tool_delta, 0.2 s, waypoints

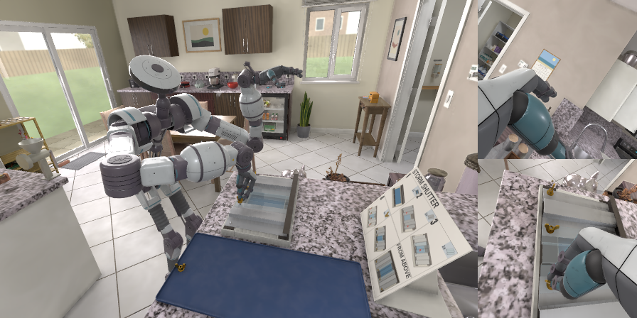R -17 649 926, -29 93 -21, 64 35 68, 0, tips 23 53 152, 33 60 154, 9 62 154. L 246 168 1245, 56 24 -80, -82 33 -47, 119, tips 21 14 152, 30 -130 154, 6 -130 154. Base. Camera 731, -2 44 90, 100 5 0

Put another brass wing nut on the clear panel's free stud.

R500501504t500507497i499496498m499496498 L500500500 B500500500
